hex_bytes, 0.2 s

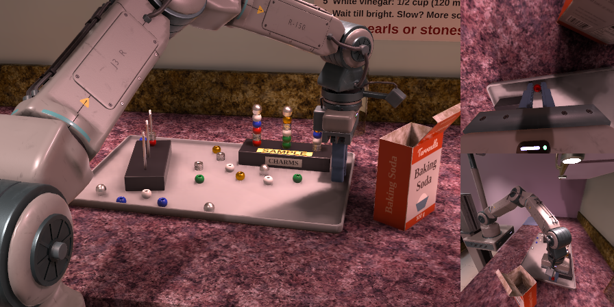R 182 476 1049, 0 100 0, -29 0 -96, 16. Base. Camera 494, 0 39 92, 100 1 0

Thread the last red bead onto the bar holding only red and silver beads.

7FA7FC7CE800800800E76800800800
